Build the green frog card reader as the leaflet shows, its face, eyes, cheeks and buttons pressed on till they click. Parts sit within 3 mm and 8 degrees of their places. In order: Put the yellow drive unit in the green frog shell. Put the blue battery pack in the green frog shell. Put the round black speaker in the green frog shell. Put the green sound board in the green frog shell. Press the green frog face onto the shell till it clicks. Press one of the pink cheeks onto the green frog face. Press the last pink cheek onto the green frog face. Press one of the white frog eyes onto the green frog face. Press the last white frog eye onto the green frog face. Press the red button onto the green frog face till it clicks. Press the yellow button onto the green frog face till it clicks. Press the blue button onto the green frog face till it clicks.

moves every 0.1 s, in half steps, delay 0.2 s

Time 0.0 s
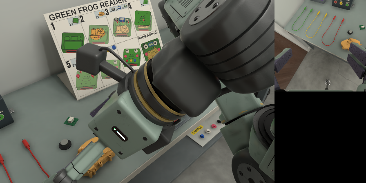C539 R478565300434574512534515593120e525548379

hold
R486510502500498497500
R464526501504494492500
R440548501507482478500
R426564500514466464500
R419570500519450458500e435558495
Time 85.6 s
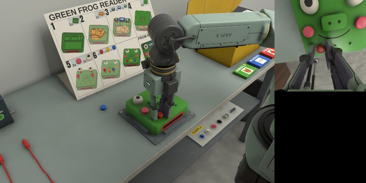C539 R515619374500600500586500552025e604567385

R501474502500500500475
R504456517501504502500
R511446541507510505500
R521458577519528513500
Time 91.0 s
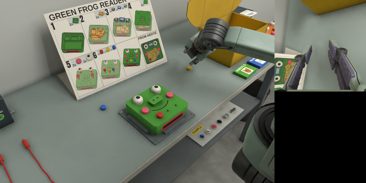C539 R552620453496572569566554448041e633587366

R507506489487494469500
hold
R502500499
hold
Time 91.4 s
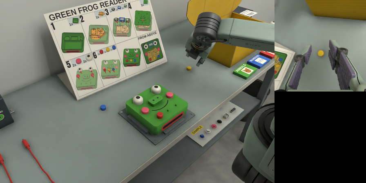C539 R555620450510577563582529451041e628575368

R498502501496500501500
R495510507473500505500
R488518513447500508500
R485524516431500511500
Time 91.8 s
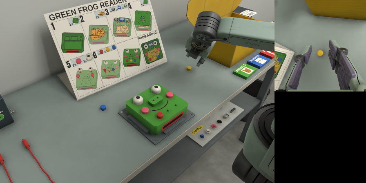C539 R555620450509579560582528450041e628575368

R485526513429500513500
R490528506438500511500
R493530501451500507500
R497532500470500505500
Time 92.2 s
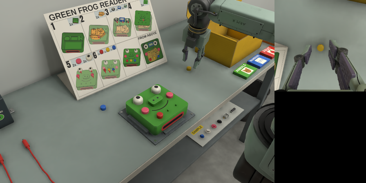C539 R552625453502598518581509442041e617576379

R500528500491500502489
R501518502
R501510502502500499467
hold
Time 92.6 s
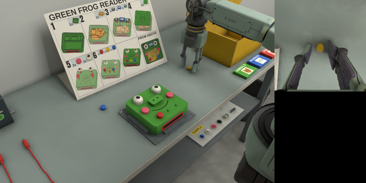C539 R551631453500600500581500441038e610580385

hold
hold
hold
hold
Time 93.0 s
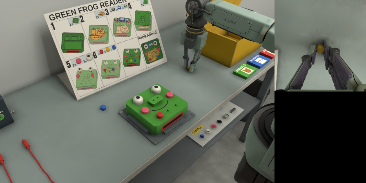C539 R551632453500600500581500441017e610581386

hold
hold
hold
hold
